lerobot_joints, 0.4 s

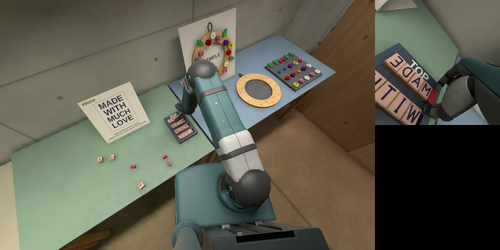R joints -16 68 98 -22 -13, 595 159 40, 3 -14 -99, 90 44 -3, 20, tips 15 22 124, 15 71 126, 6 43 69. Torso joints 831. Base. Camera 5 168 945, 48 -4 -87, -8 -100 0
{"j1.pos": -15.8, "j2.pos": 67.9, "j3.pos": 98.1, "j4.pos": -21.9, "j5.pos": -13.3, "grip.pos": 21, "thumb_x.pos": 15.2, "thumb_y.pos": 22.1, "thumb_z.pos": 124.4, "index_x.pos": 15.0, "index_y.pos": 71.4, "index_z.pos": 125.7, "middle_x.pos": 6.1, "middle_y.pos": 43.1, "middle_z.pos": 68.5, "t1.pos": 831.2, "forward.pos": 0.0, "left.pos": 0.0, "turn_left.pos": 0.0}

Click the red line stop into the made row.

{"j1.pos": -15.9, "j2.pos": 66.4, "j3.pos": 100.7, "j4.pos": -27.2, "j5.pos": -13.6, "grip.pos": 20, "thumb_x.pos": 14.7, "thumb_y.pos": 22.6, "thumb_z.pos": 124.4, "index_x.pos": 15.0, "index_y.pos": 70.7, "index_z.pos": 125.8, "middle_x.pos": 6.1, "middle_y.pos": 43.1, "middle_z.pos": 74.5, "t1.pos": 831.2, "forward.pos": 0.0, "left.pos": 0.0, "turn_left.pos": 0.0}
